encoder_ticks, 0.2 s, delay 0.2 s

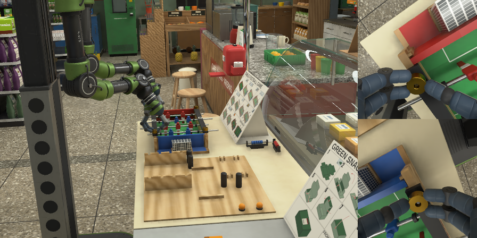R joints -51 -6 90 -39 -74 -100, 357 16 891, -1 1 -100, -93 36 1, 17, tips 0 -18 129, 12 16 130, -12 16 130. L joints 42 -12 96 39 -78 95, 356 376 890, -1 1 -100, 80 -60 -1, 16, tips 0 18 128, 12 -16 130, -12 -16 130. Torso joints 822. Base. Camera 340 -1879 1559, 6 95 -31, 100 -8 -4
1469,1979,3076,1606,1207,909,17,0,-18,129,12,16,130,-12,16,130,2521,1909,3140,2497,1165,3125,16,0,18,128,12,-16,130,-12,-16,130,822,0,0,2048

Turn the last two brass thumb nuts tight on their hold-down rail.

1476,2080,2967,1653,869,1346,2,0,-17,128,12,15,130,-12,16,130,2499,2009,3043,2422,827,2703,1,0,16,128,12,-15,130,-12,-14,130,822,0,0,2048
